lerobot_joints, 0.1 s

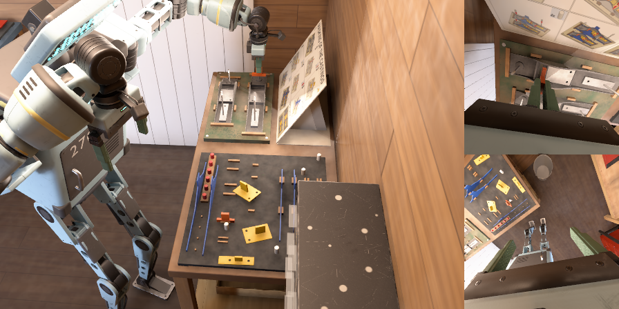R joints 139 33 -83 89 -57 115 -115, 396 -171 490, 0 0 -100, 0 -100 0, 110. L joints 84 99 -82 86 -86 79 8, 291 685 123, 0 0 -100, 37 -93 0, 7. Torso joints 494. Base. Camera 932 -653 1124, -36 61 -70, 88 47 -5
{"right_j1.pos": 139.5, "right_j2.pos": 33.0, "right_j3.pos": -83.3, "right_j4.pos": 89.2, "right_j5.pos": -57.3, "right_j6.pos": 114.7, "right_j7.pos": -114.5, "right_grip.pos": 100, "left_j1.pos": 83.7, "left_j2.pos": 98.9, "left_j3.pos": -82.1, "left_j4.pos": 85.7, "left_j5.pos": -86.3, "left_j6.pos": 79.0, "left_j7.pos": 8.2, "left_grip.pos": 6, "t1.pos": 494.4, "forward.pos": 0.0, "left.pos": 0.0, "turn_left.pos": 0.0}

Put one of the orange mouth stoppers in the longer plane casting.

{"right_j1.pos": 139.5, "right_j2.pos": 33.0, "right_j3.pos": -83.3, "right_j4.pos": 89.3, "right_j5.pos": -57.3, "right_j6.pos": 114.7, "right_j7.pos": -114.5, "right_grip.pos": 100, "left_j1.pos": 82.3, "left_j2.pos": 98.3, "left_j3.pos": -83.7, "left_j4.pos": 84.8, "left_j5.pos": -85.6, "left_j6.pos": 76.0, "left_j7.pos": 7.8, "left_grip.pos": 0, "t1.pos": 494.4, "forward.pos": 0.0, "left.pos": 0.1, "turn_left.pos": 0.0}
